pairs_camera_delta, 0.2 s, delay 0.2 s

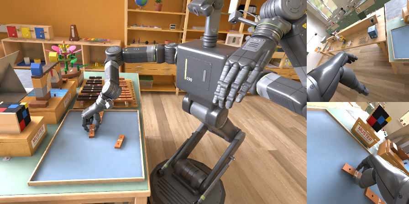R -301 133 967, -6 89 44, -96 6 -26, 10, tips 15 29 124, 15 65 125, 7 43 72, -10 40 63, -21 39 57. L 194 -19 487, -7 89 44, 76 -24 60, 96, tips 15 12 123, 21 -106 124, 4 -106 125, -13 -107 122, -28 -104 102. Base. Camera 586, 7 -90 -44

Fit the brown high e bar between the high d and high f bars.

R: position x=+0 y=-54 z=-10 rotation rx=-0.2 ry=+2.1 rz=+1.1 grip=-10 thumb thumb_x=+0 thumb_y=+5 thumb_z=-1 index index_x=+1 index_y=-6 index_z=-1 middle middle_x=+0 middle_y=+0 middle_z=-4 ring ring_x=+0 ring_y=+1 ring_z=-3 little little_x=+0 little_y=+1 little_z=-2 | L: position x=+0 y=+0 z=+0 | base forward=+0 left=+0 turn_left=+0.0
